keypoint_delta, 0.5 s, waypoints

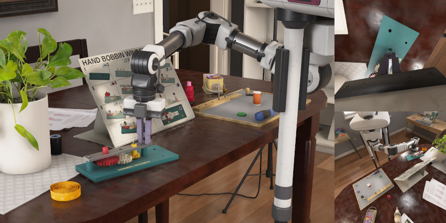R -72 514 1522, -2 100 2, 96 3 -27, 10. Base. Camera 583, 0 27 96, 100 1 0

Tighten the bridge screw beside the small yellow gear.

R500498500486500504514500496 B500500500
